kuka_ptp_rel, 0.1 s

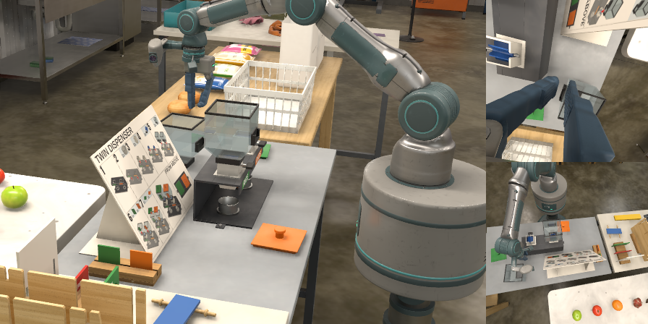R joints 9 51 59 0 70 75, 729 -106 244, -1 0 -100, 99 11 -1, 16. Torso joints 203. Base. Camera -145 1697 888, 34 -86 -38, -92 -38 4

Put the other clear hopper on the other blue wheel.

PTP_REL {A1 1.63, A2 2.68, A3 -3.29, A4 0.34, A5 0.23, A6 -1.38}
